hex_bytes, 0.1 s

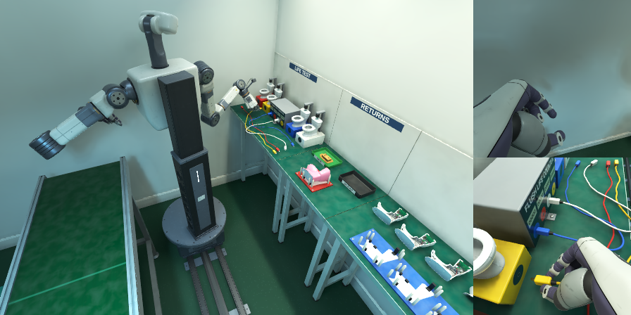R 142 853 1619, 47 79 40, 34 26 -91, 2, tips 16 34 124, 16 57 126, 7 45 63, -10 43 56, -22 42 51. L -731 769 1311, 51 82 26, 45 0 -89, 12, tips 15 -28 124, 15 -65 125, 6 -44 74, -10 -40 66, -22 -39 59. Base. Camera 894, -1 63 78, 100 2 0

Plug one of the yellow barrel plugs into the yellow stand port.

82A7F381E7C881A84DFFF800800800800800800800800800800800800800800800800800800800800800E0E800800800800800800800800800800800800800800800800800800
